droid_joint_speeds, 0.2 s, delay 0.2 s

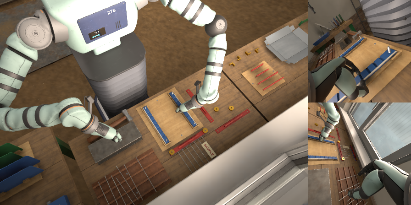R joints 45 65 -38 126 82 -79 52, 447 -179 250, 0 0 -100, 82 57 0, 29, tips 12 11 105, 12 68 106, 5 37 62. L joints 58 50 -85 76 134 -58 -58, 419 196 10, -19 8 -98, 5 100 7, 10, tips 15 -23 91, 15 -53 92, 5 -38 53. Torso joints 271. Base. Camera 709 -155 1001, -37 22 -90, 52 85 0

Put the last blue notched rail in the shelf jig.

[0.00, 0.00, 0.00, -0.01, 0.00, 0.00, 0.00, 0.64, 0.000, 0.000, 0.000, 0.000, 0.000, 0.000, 0.000, 0.000, 0.000, 0.00, 0.00, 0.00, -0.01, 0.00, 0.00, 0.00, 0.85, 0.006, 0.045, 0.014, -0.009, -0.057, 0.023, 0.000, 0.000, 0.000, 0.000, 0.000, 0.000, 0.00]
